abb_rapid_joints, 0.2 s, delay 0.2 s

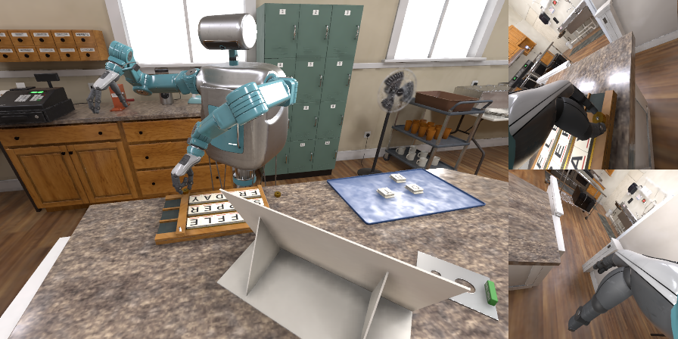R joints 68 73 -30 125 76 -97 42, 421 -343 314, 0 0 -100, 100 0 0, 96, tips 15 -12 123, 21 106 124, 4 106 125. L joints 101 14 -122 120 42 -75 119, 409 32 56, 0 0 -100, -100 4 0, 11, tips 15 -28 124, 15 -65 126, 6 -43 74. Torso joints 368. Base. Camera 864 675 542, -72 -51 -48, -57 82 -1
T_ROB_R: MoveAbsJ [67.8,72.5,-29.6,125.1,75.7,-96.9,42.4], vmax, fine, tool0;
T_ROB_R: g_MoveTo 96.0;
T_ROB_R: Set_thumb [15.0,-12.0,123.1];
T_ROB_R: Set_index [21.2,105.6,124.3];
T_ROB_R: Set_middle [4.1,106.3,125.3];
T_ROB_L: MoveAbsJ [100.7,13.8,-122.5,119.5,41.9,-74.6,119.4], vmax, fine, tool0;
T_ROB_L: g_MoveTo 11.3;
T_ROB_L: Set_thumb [15.1,-28.0,124.3];
T_ROB_L: Set_index [15.4,-65.3,125.6];
T_ROB_L: Set_middle [6.5,-43.3,74.0];
Set_torso [368.2];
Set_base [0.0,0.0,0.0];

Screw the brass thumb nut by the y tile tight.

T_ROB_R: MoveAbsJ [68.0,72.5,-29.5,125.1,75.8,-97.1,42.4], vmax, fine, tool0;
T_ROB_L: MoveAbsJ [102.9,15.9,-125.1,120.9,38.5,-67.2,113.6], vmax, fine, tool0;
T_ROB_L: g_MoveTo 0.0;
T_ROB_L: Set_thumb [17.2,-48.0,117.1];
T_ROB_L: Set_index [18.4,-44.8,117.4];
T_ROB_L: Set_middle [6.6,-43.3,69.7];
Set_torso [367.0];
Set_base [-0.1,0.1,0.0];
